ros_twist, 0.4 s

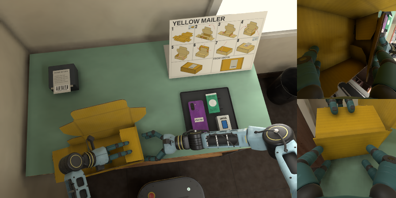R 373 117 38, 9 93 -37, 100 -9 0, 87, tips 18 -55 129, 19 49 132, -19 43 131, -19 -44 131. L 365 243 64, 14 -69 -71, 12 -70 70, 112, tips 19 66 131, 19 -65 131, -19 -68 130, -19 66 131. Base. Camera 236 149 1104, 31 -7 -95, -17 -99 1

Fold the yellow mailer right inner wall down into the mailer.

right_twist: {linear: {x: 0.122, y: -0.003, z: -0.002}, angular: {x: 0.01, y: -0.01, z: 0.02}}
right_gripper: {position: 0.064}
right_thumb: {thumb_x: 0.001, thumb_y: 0.022, thumb_z: 0.002}
right_index: {index_x: 0.000, index_y: 0.000, index_z: 0.000}
right_middle: {middle_x: 0.000, middle_y: 0.000, middle_z: 0.000}
right_ring: {ring_x: 0.000, ring_y: 0.000, ring_z: 0.000}
left_twist: {linear: {x: 0.000, y: 0.001, z: -0.001}, angular: {x: 0.00, y: 0.00, z: 0.00}}
left_gripper: {position: 0.112}
left_thumb: {thumb_x: 0.000, thumb_y: 0.000, thumb_z: 0.000}
left_index: {index_x: 0.000, index_y: 0.000, index_z: 0.000}
left_middle: {middle_x: 0.000, middle_y: 0.003, middle_z: 0.002}
left_ring: {ring_x: 0.000, ring_y: 0.000, ring_z: 0.000}
cmd_vel: {linear: {x: 0.000, y: 0.000}, angular: {z: 0.000}}
